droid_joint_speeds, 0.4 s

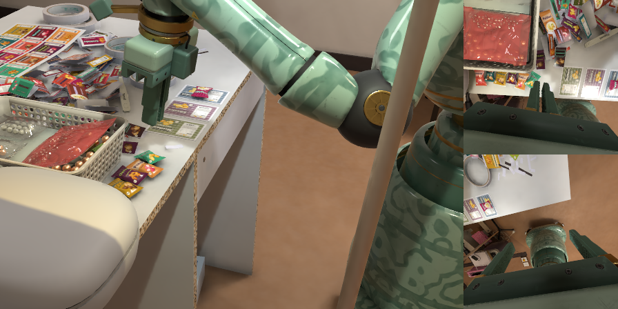R joints 118 17 -98 116 -109 97 -113, 405 -21 201, 0 0 -100, 0 -100 0, 110. L joints 30 32 4 108 155 148 118, 502 387 67, 17 -3 -98, -15 -99 0, 6. Torso joints 205. Camera 213 1022 429, 22 -82 -52, -96 -28 4

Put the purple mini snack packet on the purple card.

[-0.01, 0.00, 0.00, 0.00, 0.00, 0.00, 0.00, 0.00, 0.08, -0.12, 0.42, -0.41, -0.17, -0.10, -0.64, 1.00, 0.002]
